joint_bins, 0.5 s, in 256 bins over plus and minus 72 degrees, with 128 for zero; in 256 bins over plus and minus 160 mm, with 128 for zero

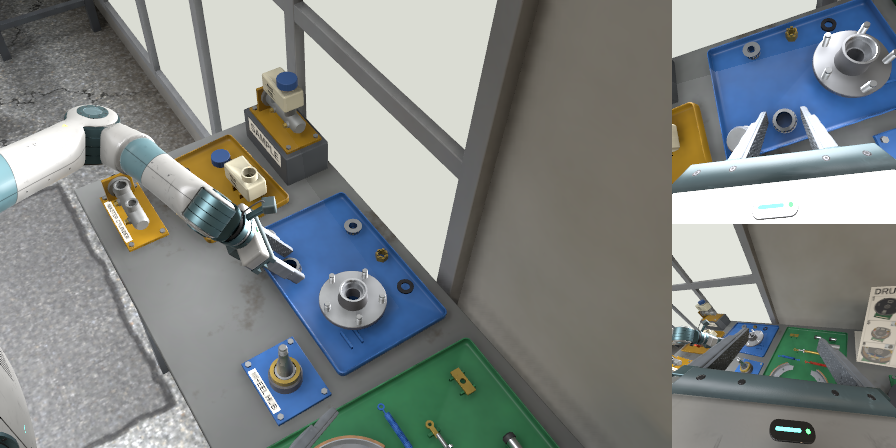R joints 24 52 34 140 -94 94 37, 485 -371 351, 79 44 -43, 30 -89 -34, 128. L joints 63 40 -77 119 -140 82 68, 642 152 23, 54 -8 -84, -14 -99 0, 61. Torso joints 696. Camera 301 -598 1130, 33 55 -77, 87 -50 1

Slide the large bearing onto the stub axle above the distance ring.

128 128 128 128 128 128 128 255 128 128 128 128 128 128 128 46 128
